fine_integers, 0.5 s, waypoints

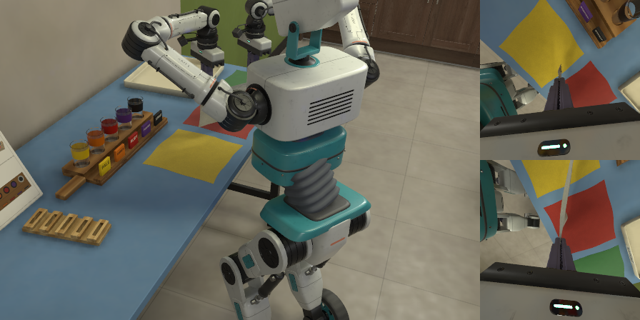R 375 -64 175, 0 -1 -100, 100 1 0, 2. L 372 126 175, -1 0 -100, 100 1 -1, 2. Base. Camera -963 989 961, 66 -51 -55, -58 -81 4
37504,-6412,17487,22072,22315,-69,207,37224,12592,17491,-22124,-22239,75,221,0,0,0

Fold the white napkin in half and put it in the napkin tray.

37574,-6260,17465,22061,22299,-111,331,37244,12759,17481,-22138,-22257,80,384,-176,2,-562
